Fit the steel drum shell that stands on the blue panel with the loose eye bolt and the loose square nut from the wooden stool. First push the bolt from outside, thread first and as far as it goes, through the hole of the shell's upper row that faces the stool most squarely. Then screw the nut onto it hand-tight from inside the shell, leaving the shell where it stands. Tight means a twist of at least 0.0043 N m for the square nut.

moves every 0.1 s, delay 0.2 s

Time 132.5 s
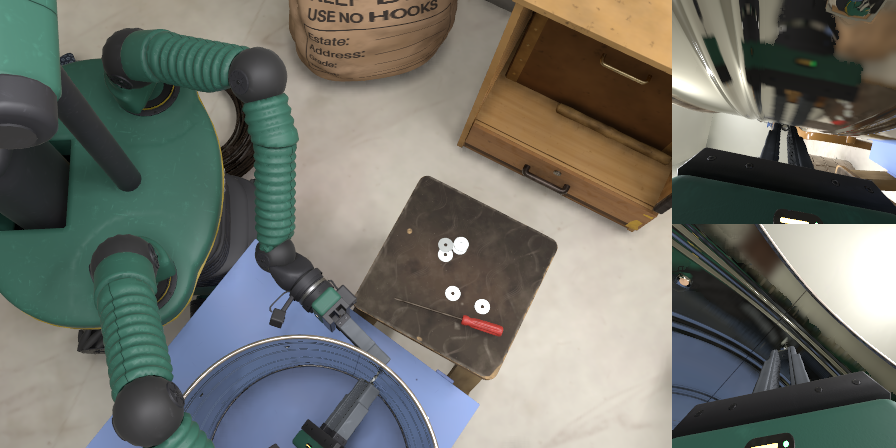C573 R523804270561500580552424460016e444748257 L529804278570500429502600503013e476754387

R499497501535500546500
R499497501534501546500
R499497501534501546500
R500497500535501546500
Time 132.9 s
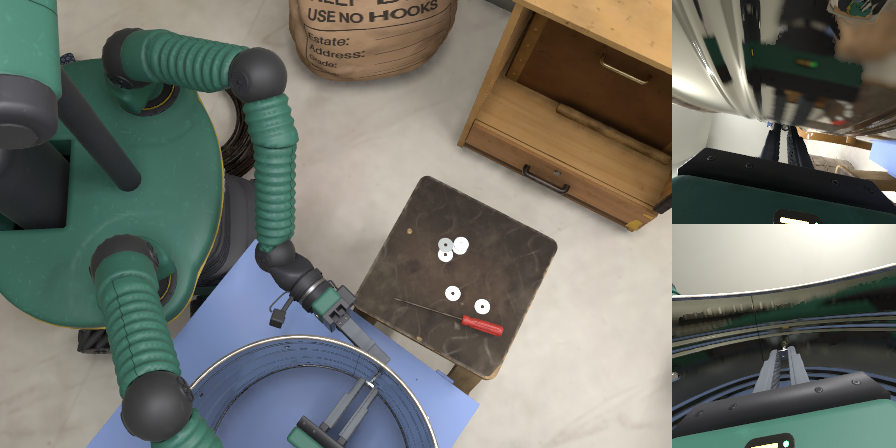C573 R523804270560500580580500440016e447748259 L529804278570500429502600502013e476754387

R500498500535500546500
R500498500535501546500
R500498500535501546500
R500498501535501546500
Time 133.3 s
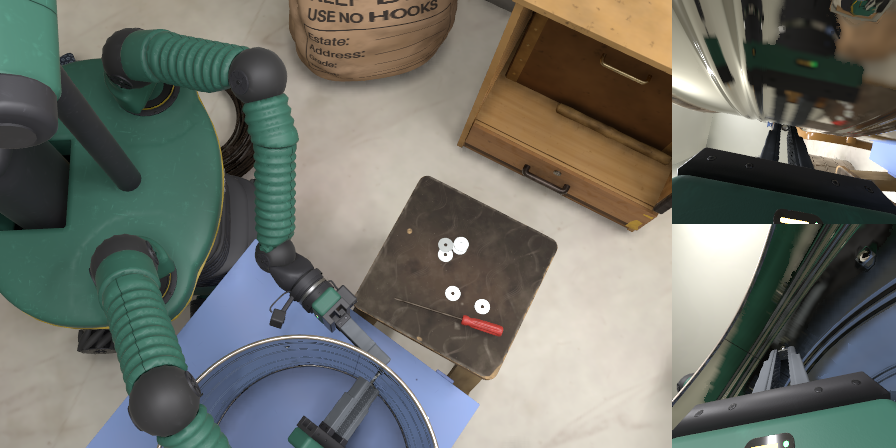C573 R523804270560500580552575460016e450747261 L529803278570500429502600502013e476754387

R500499500534501546500
R500498500534500546500
R500498500532500544516
R499499501520501528500
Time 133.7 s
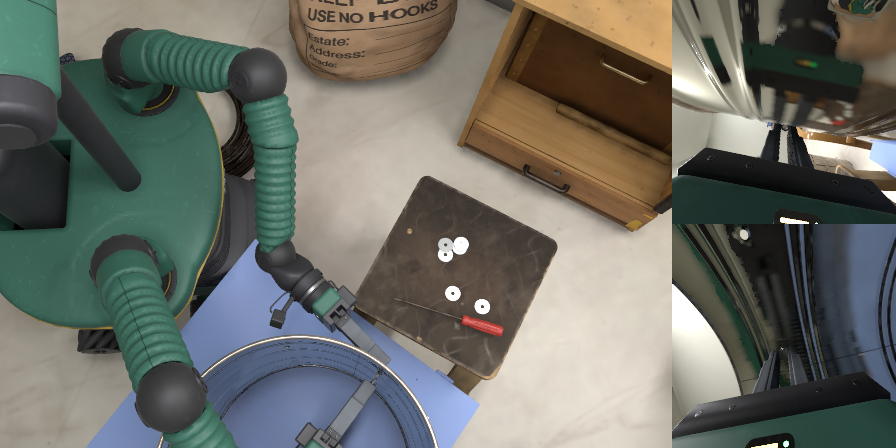C573 R523804270561500580489599509016e452747262 L529804277571500429502600503013e476754387

R499499501508501510500
hold
R499499500497500497500
R499498501485500481500
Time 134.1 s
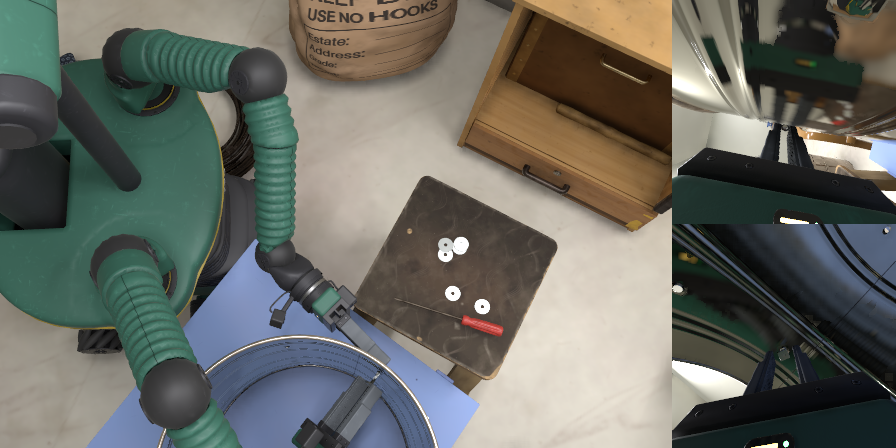C573 R523804270561500579451579538032e453747263 L529804278570500429502600503013e476754387

R499498501473500463500
R499498501466500455500
R499498500465500454500e498501498
R498498500465500454500
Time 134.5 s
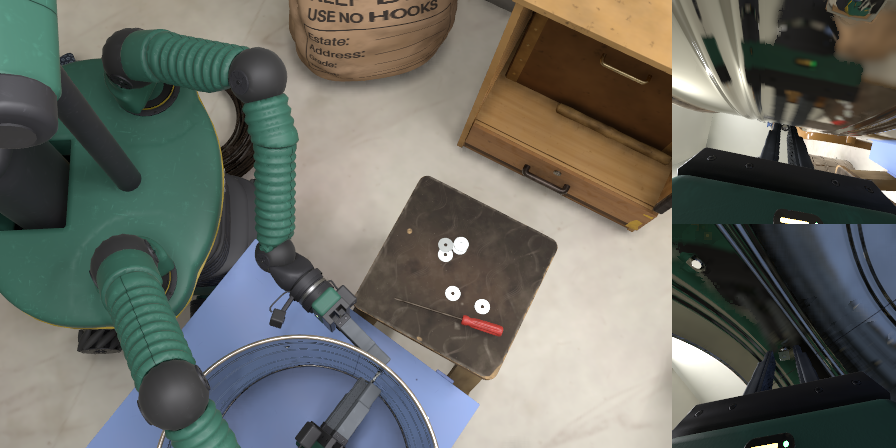C573 R523804270561500579475595520032e452747262 L529804278570500429502600503013e476754387

R499499501465500453500
R499499501465500453500
R499498501465500454500
R499498500465500454500
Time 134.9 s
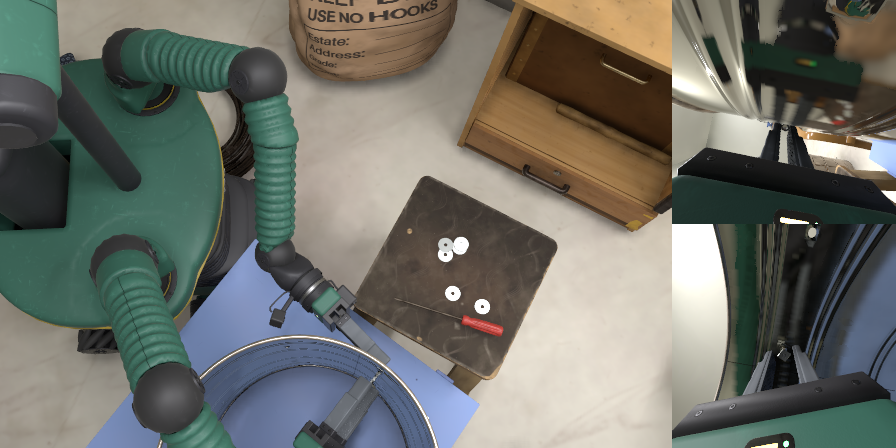C573 R523804270561500579540586469032e451747261 L529804278570500429502600503013e476754387

R499498500465500453500
R499498500465500453500
R499498501465500454500
R499498501465500454500
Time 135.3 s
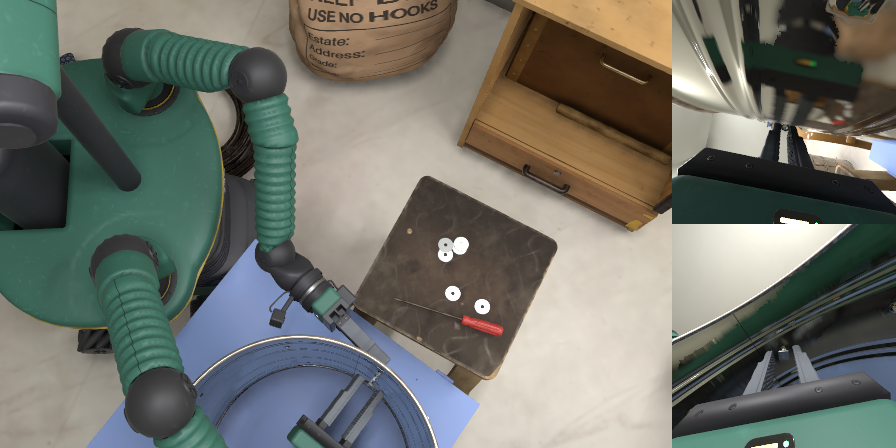C573 R523804270561500579578518440032e448747260 L529804278570500429502600503013e476754387

R499498501465499454500
R498499500465499454500
R499498500465500453500
R499498501465500453500
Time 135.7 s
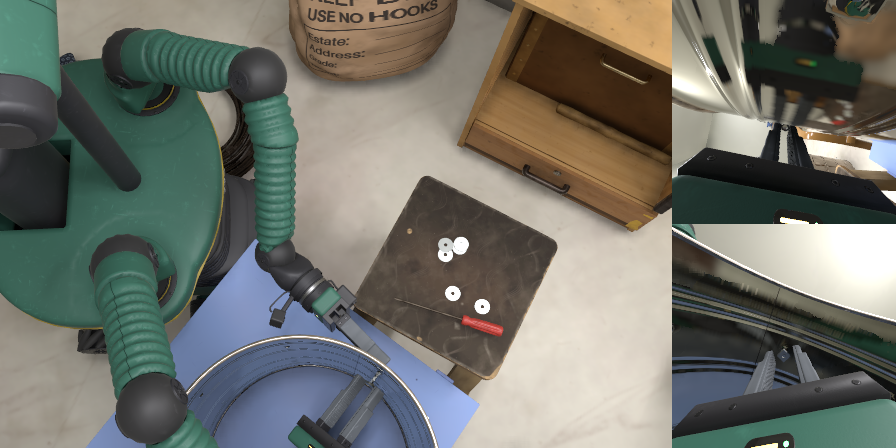C573 R523804270561500579562437452032e445748258 L529804278570500429502600503013e476754387

R499498501465500454500
R499498501465500454500
R499499500465500454500e495503496
R499498500465500454500
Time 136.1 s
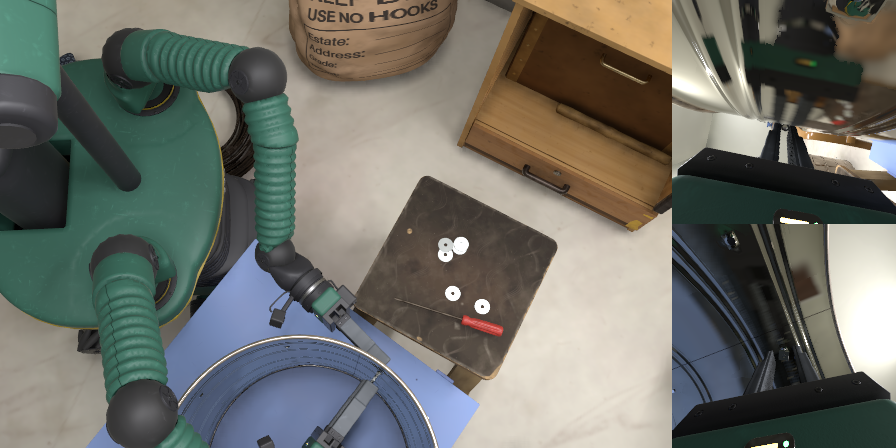C573 R523804270561500579503400498032e441749256 L529804278570500429502600503013e476754387

R498498500467500457468
R498498501479500472500
R499498501
hold
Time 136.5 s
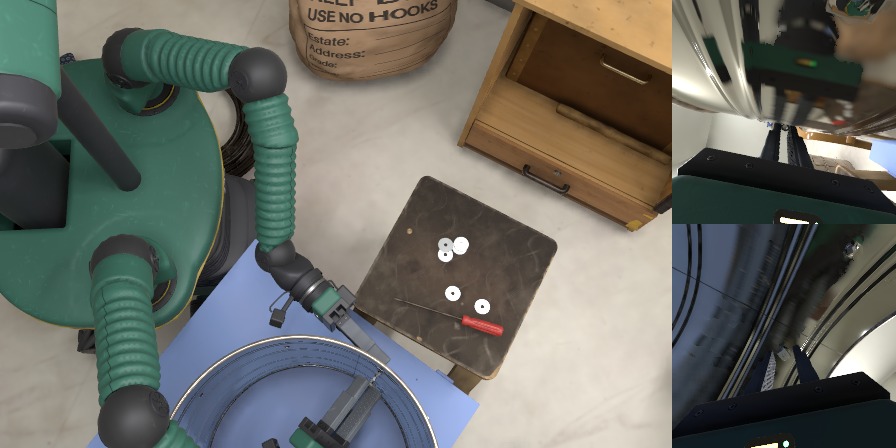C573 R523804270561500579443430544030e438750254 L529804278570500429502600503013e476754387

hold
hold
R500498501514500519500
R500499501528500538500
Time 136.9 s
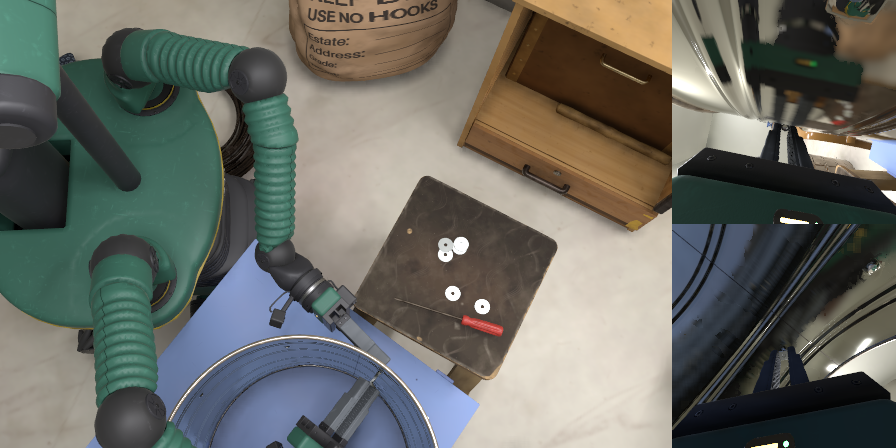C573 R523804270561500579437439548015e438750254 L529804278570500429502600503013e476754387

R500498501534500546500
R499498501535500546500
R499498501535500546500
R499498501535500546500
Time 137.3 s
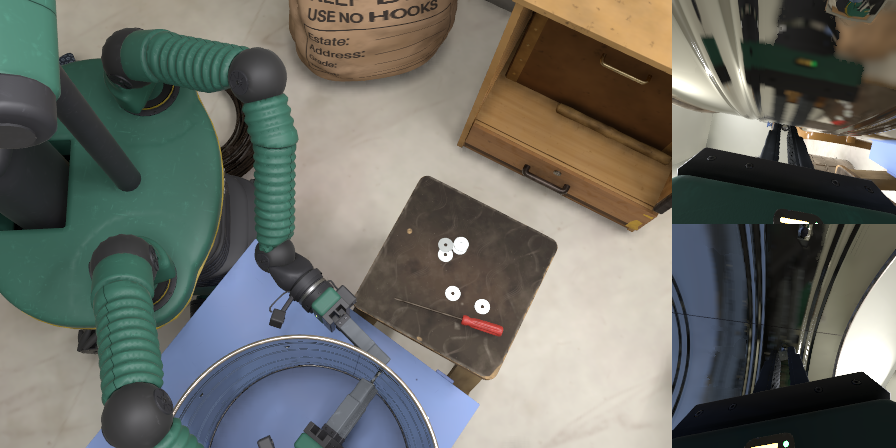C573 R523804270561500579480403516015e440749255 L529804278570500429502600503013e476754387

R499498501535500546500
R499498501535500546500
R499498501535500546500
R499498501535500546500
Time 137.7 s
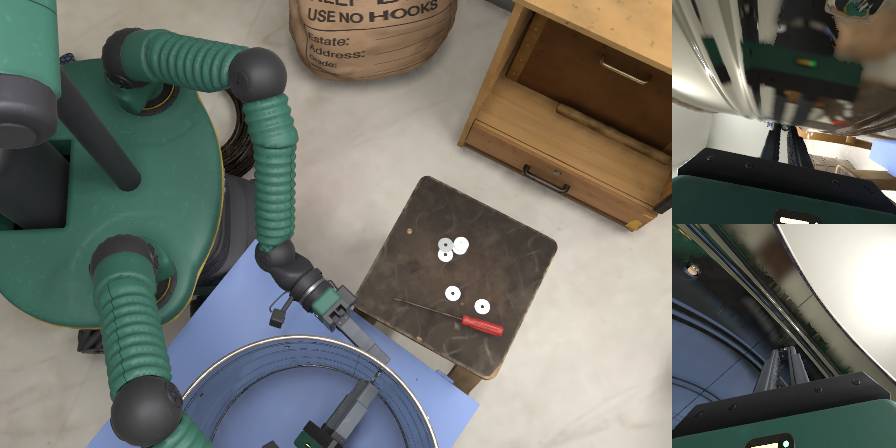C573 R523804270561500579545418466015e444748257 L529804278570500429502600503013e476754387

R499498501535500546500
R499498501535500546500
R499498501535501546500
R499498501535501546500
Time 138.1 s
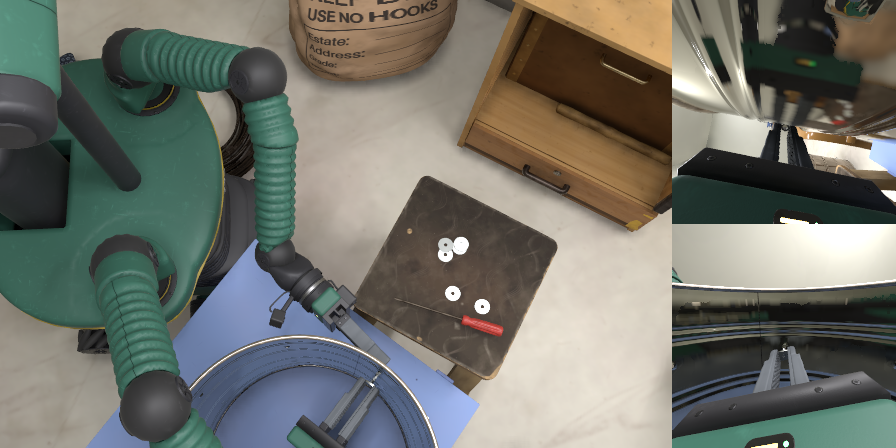C573 R523804270561501580579489440015e447747259 L529804278570500429502600503013e476754387

R500498501535500546500
R500498501535500546500
R500498501535501546500
R499498502535501546500
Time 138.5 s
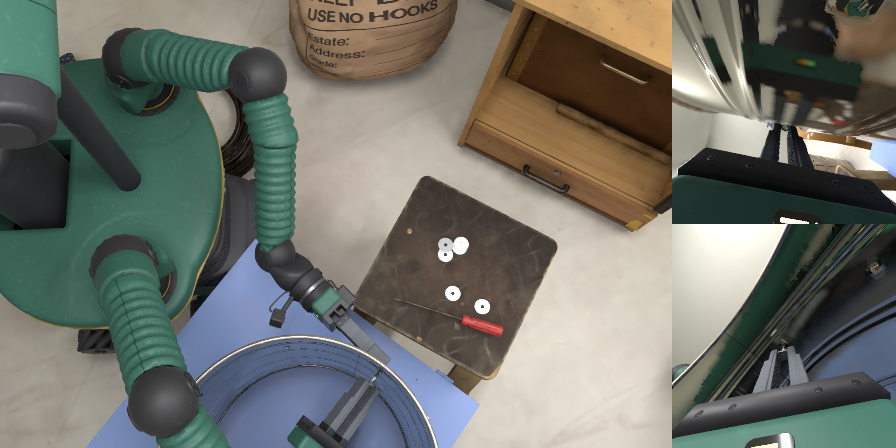C573 R523804270560500580558568455015e449747260 L529804278570500429502600503013e476754387

R499498502535500546500
R500498501535500546500
R500498501535500546500
R500498501533500543517
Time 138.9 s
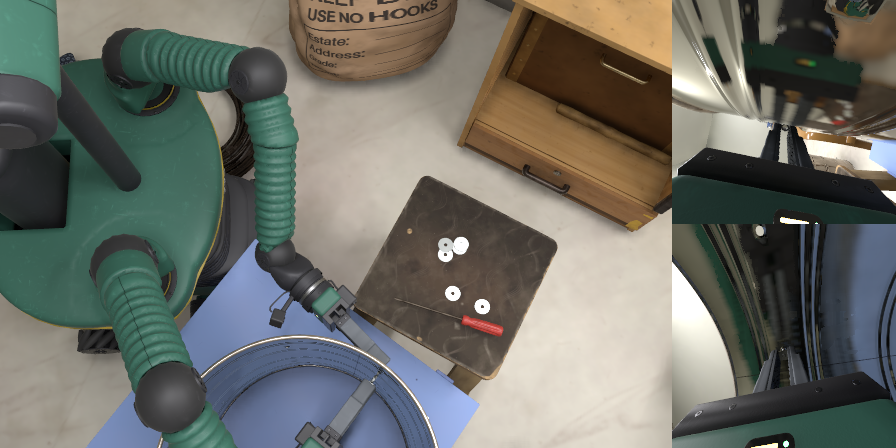C573 R523804270561500580497600502015e451747262 L529804278570500429502600503013e476754387

R499498502521500527500
R499498501507500510500
hold
R499498501497500497500
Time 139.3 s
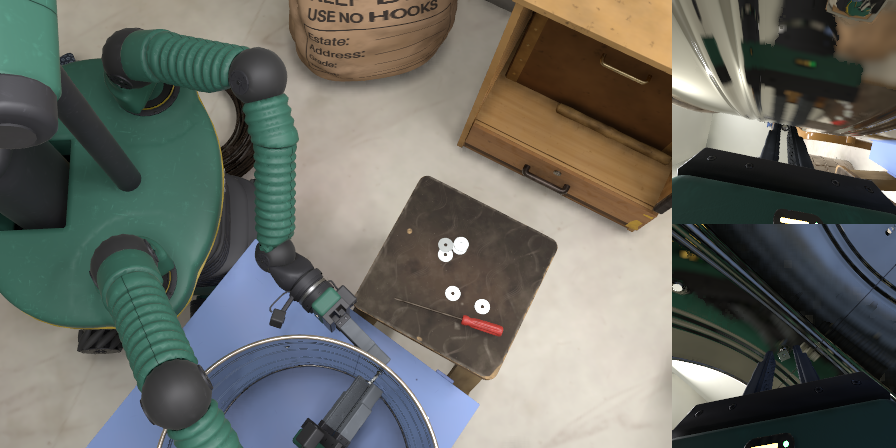C573 R523804270561499580452579537032e453747263 L529804278570500429502600503013e476754387

R499498501486500481500
R499498500473500463500
R499499500466500455500e498502498
R499499501465500454500
